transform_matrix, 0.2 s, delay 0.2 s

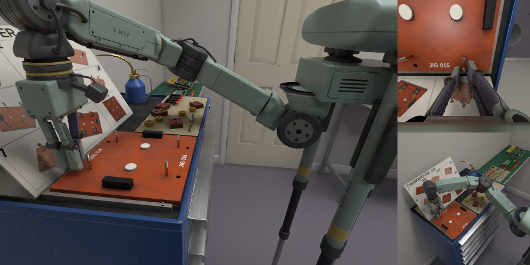R 717 273 45, 0 0 -100, -1 100 0, 15. Base. Camera 448 582 260, 9 -90 -43, -99 -11 3
matrix: -1.000 -0.007 -0.003 0.717 -0.007 1.000 0.001 0.273 0.003 0.001 -1.000 0.045; gripper: 0.015
base: 0.000 0.000 0.000

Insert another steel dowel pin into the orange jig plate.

matrix: -1.000 -0.007 -0.003 0.717 -0.007 1.000 0.001 0.273 0.003 0.001 -1.000 0.052; gripper: 0.017
